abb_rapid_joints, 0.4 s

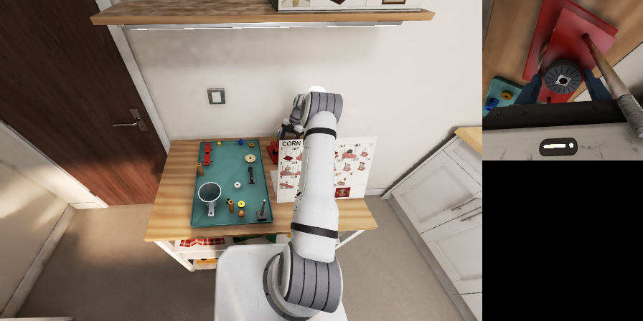R joints 14 60 64 6 65 31, 708 -137 954, -12 13 -99, -74 -67 0, 70. Torso joints 610. Base. Head -2 50. Camera 1 147 1638, 65 -2 -76, -4 -100 0
MoveAbsJ [13.7,59.9,63.8,6.0,64.7,31.3], vmax, fine, tool0;
g_MoveTo 70.3;
Set_torso [610.1];
Set_base [0.0,0.0,0.0];
Set_head [-2.1,49.7];

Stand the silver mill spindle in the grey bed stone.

MoveAbsJ [13.7,58.5,64.1,6.0,65.8,31.4], vmax, fine, tool0;
